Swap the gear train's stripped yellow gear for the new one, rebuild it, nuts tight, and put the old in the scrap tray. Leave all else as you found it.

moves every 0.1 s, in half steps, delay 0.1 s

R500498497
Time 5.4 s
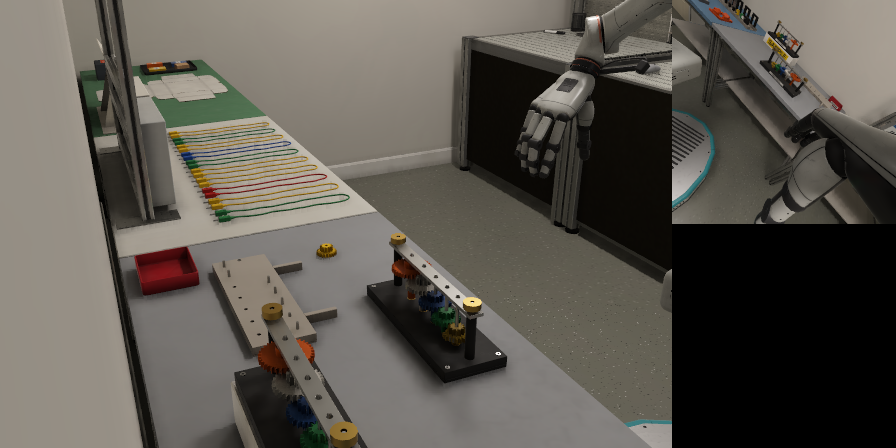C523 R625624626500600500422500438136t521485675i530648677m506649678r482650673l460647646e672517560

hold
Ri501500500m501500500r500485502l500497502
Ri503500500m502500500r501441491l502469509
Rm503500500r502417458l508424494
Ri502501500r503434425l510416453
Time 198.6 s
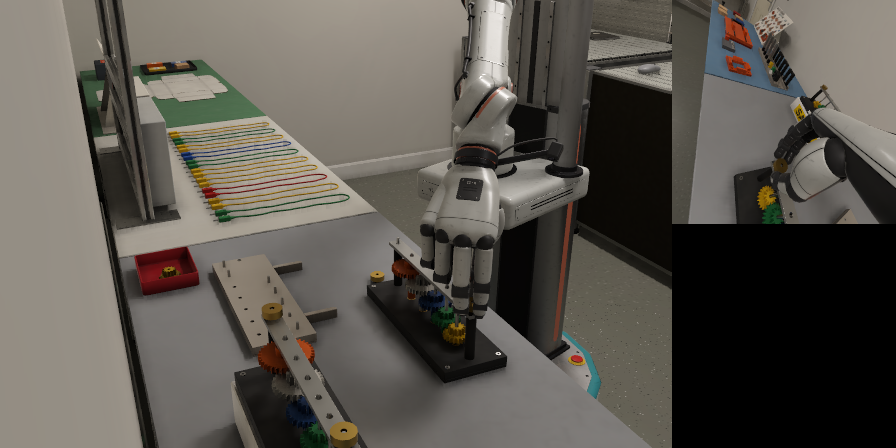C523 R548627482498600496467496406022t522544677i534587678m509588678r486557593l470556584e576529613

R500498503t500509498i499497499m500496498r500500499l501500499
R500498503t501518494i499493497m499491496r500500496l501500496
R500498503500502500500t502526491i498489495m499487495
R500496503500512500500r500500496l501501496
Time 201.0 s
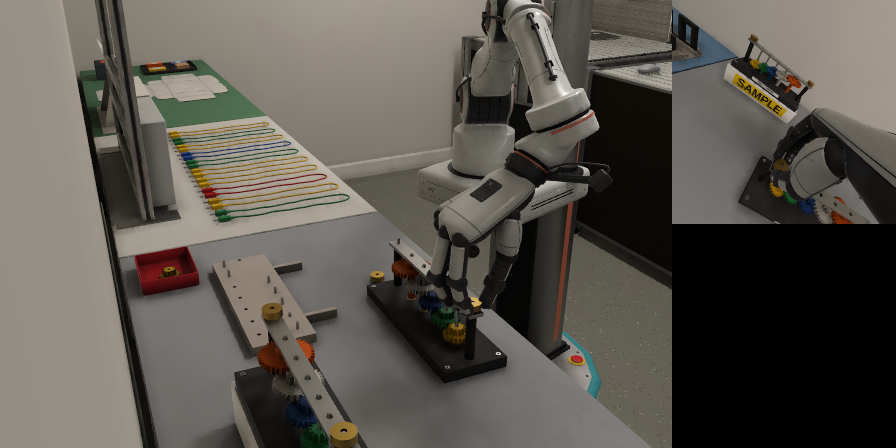C523 R548627481496600498406496466017t522547676i534584677m509587678r486561580l469559572e585540600

R499496504500502500500t500507498i499497499m500496498
R499496504500500500500t500499500i500501500m500501500
R499496504500494500500t500499500m500501500
R501498506500474500500t500499500i500502500m500502500
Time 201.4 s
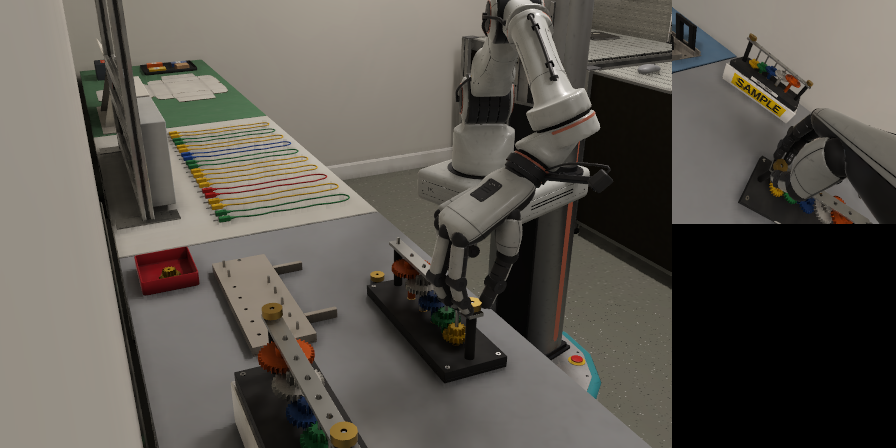C523 R548627481496600498406495466020t523545677i534586678m509588678r486561580l469559572e585540600

R501498506500452500500t500499500i500502500m500502500
R501498506500434500500t499496500i500505500m500505500r500499501l500499501
R502498504498426499500t499494500i500507500m500505500r500497504l500498505
R502496504497432497500r500498504
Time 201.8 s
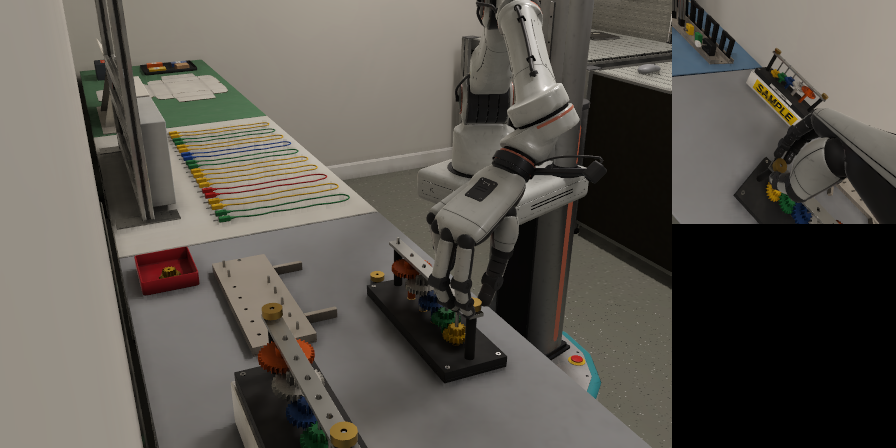C523 R548628482496600498426496433028t522542677i534590678m509592678r486560580l469559573e581532609

R500496503497442497500t499498500i500502500r500498509l501498508
R500496503498454499500t499507500i500495500m500494500r500498511l501498509
R499496502497464497500i500495500r500499508
R499494502497474497500t500506500i500495500m500494500
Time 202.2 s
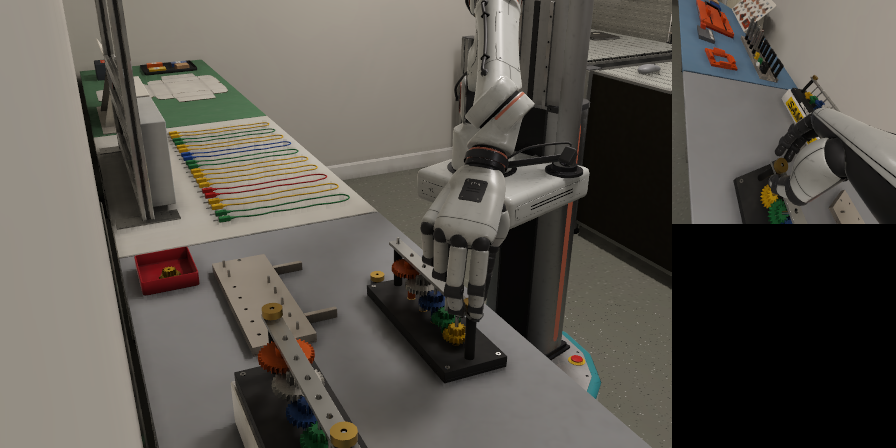C523 R548628482497600497456496410031t521540677i534592678m509593678r486557590l469556582e578529612

R497496503498486499500t500505500i500495500m500494500
R500496503t500500499i500495500m500497499
Ri500495500m500499499
Rt500507498i499498499m500495498l501500499
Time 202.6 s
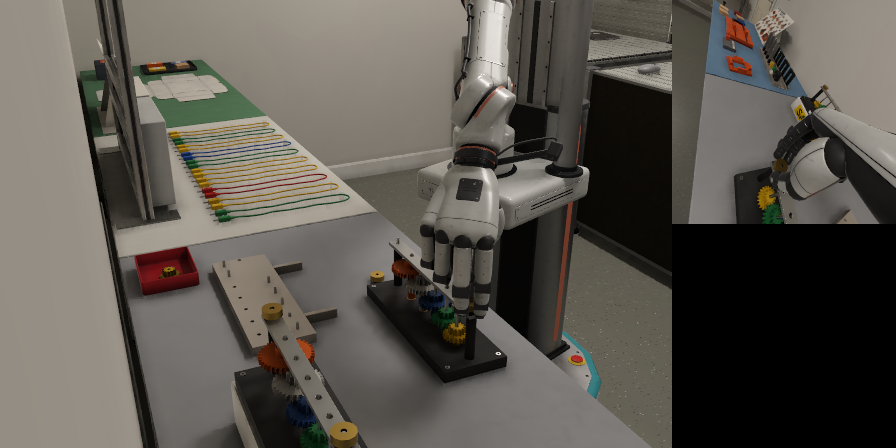C523 R548627482498600497467496406021t522544677i534586678m509587679r486557594l469555585e576529613

Rt501518496i498495498m499491497r500500497l501501497
R500496503498502499500t502525493i498491496m499487495r500500496l501501496
R500496503497512500500t501526492i498489496m499486494r500500496l501501496
R500496503499522502500t501526491i498489496r500500496l501501496
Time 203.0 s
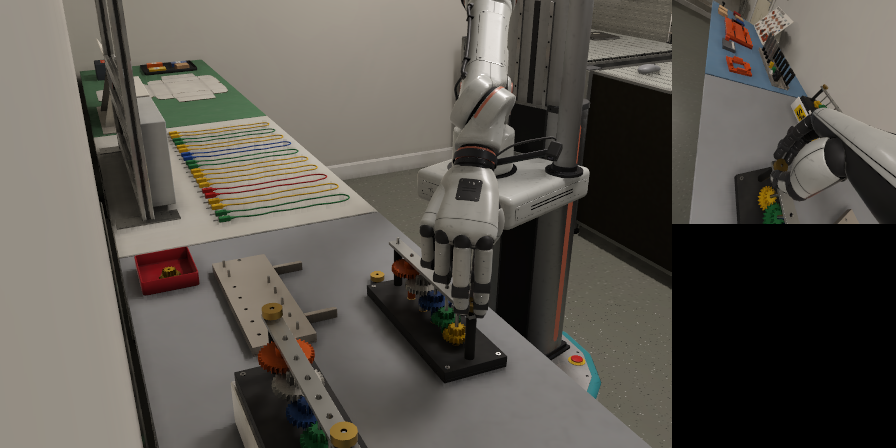C523 R548627482499600496465496406018t523547677i534585678m509586678r486557590l470556581e577529613

R500498503500528500500t501523493i498491497m499487495r500500496l501501497
R500498503500534500500t502525492i498489497m499485494r500501496l500501497
R500496503502540501500r500501496l500500497
R500496503502542501500i498489496r499501496l500501497
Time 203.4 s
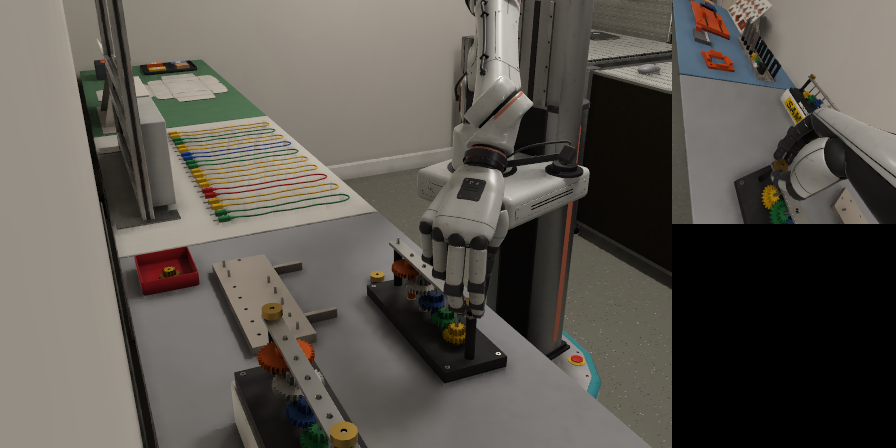C523 R548627482498600496444496417017t522548677i534585678m509587679r486558585l470558577e580530611

R500498503500540503500r499501496l500501497
R500496503500532503500
Rr500502498l500501498
hold
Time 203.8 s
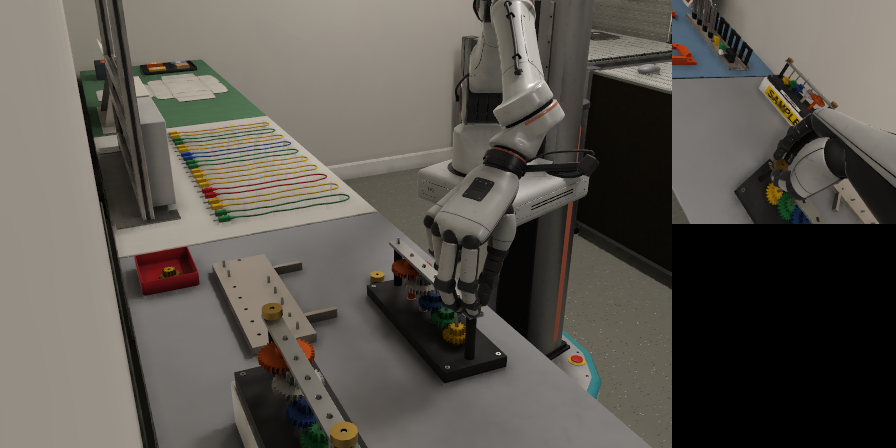C523 R548627481497600496425495434017t522548677i534584678m509587679r486559581l469559574e582532608

R499496504500500500500
Rr499502499
hold
R499496504500508500500
R499496504500526500500
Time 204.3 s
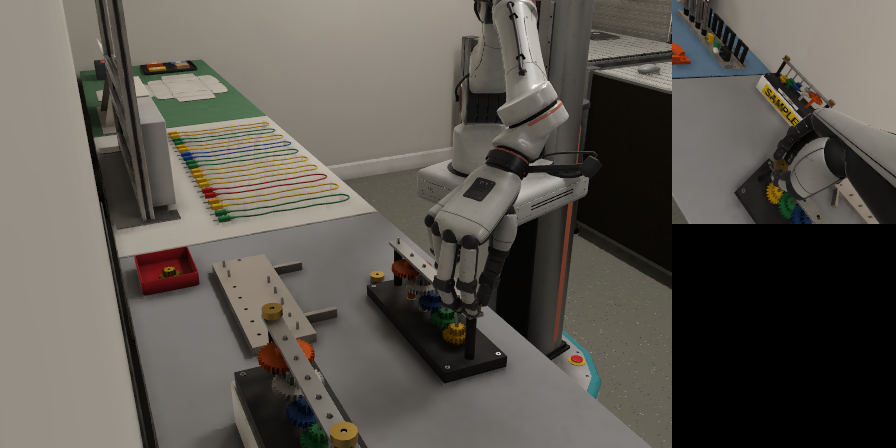C523 R548627481497600497424495435017t522548677i534584678m509587679r485561580l469559572e582533608

R499496504502540501500
R499496504502546501500
R499496504500538500500
R499496504500518500500
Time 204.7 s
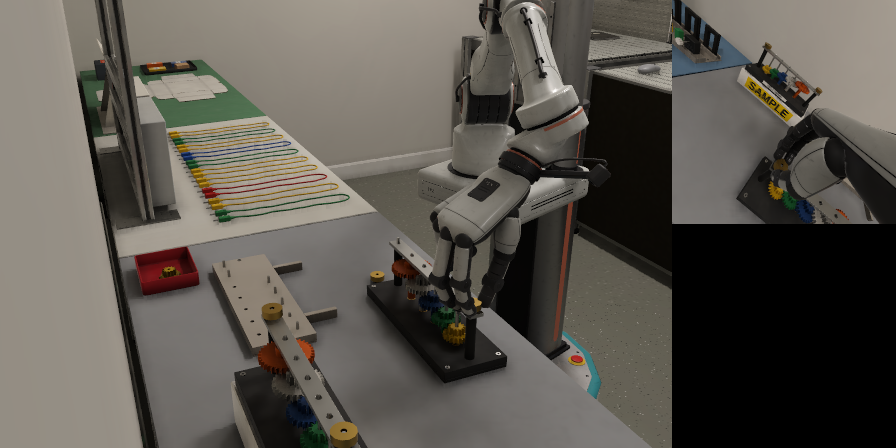C523 R548627481496600498408495461017t522548677i534584678m509587679r485561580l469559572e585539601

R499496504502504501500
hold
hold
R498496506500502500500t501514496i499495498m500491496
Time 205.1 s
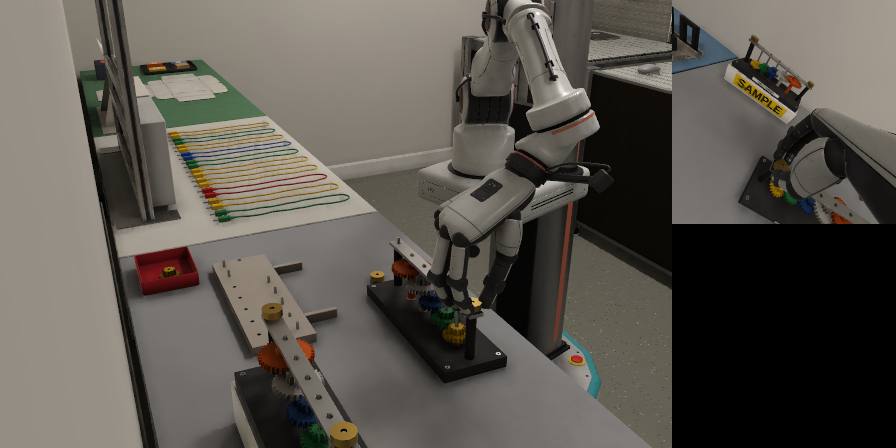C523 R548627481496600498406495465017t521548677i534584677m509587679r485561580l469559572e585540600

Rt500501500i500499500m500499500
Rt500499500i500501500m500501500
R499498504500494500500t500499500i500502500m500502500
R502500504500474500500t500499500i500502500m500502500
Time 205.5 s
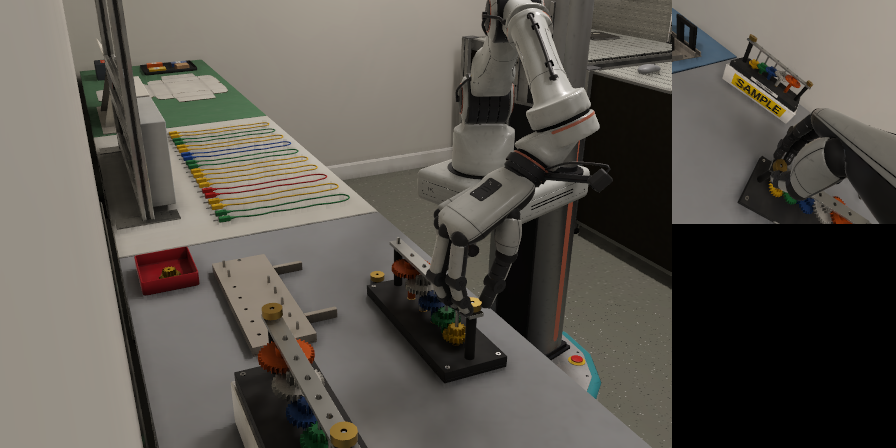C523 R548627482496600498406495466021t522544677i534586678m509588679r485561580l469559572e585540601

R502498504500452500500t499499499i500503500m500503500
R501496506500436500500t499494499i500507500m500506499r500499502l500499502
R501498506501428498500t499494499i500507500r500497508l501497507
R502498504500432497500t500496500i500504500m500503499r500498506l501498504
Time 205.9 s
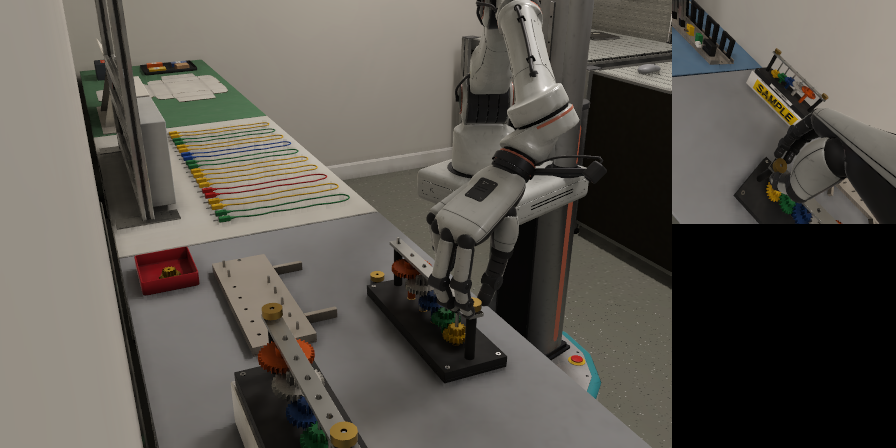C523 R548627482496600498426496433031t521540676i534591678m509593678r485560581l469559574e581532609

R500496503497442497500r501496506l501498507
R499494502497452497500t500505500i500496500m500495500r500498508l501499507
R499494502497462497500t500506500
R499494502497474497500i500496500m500495500
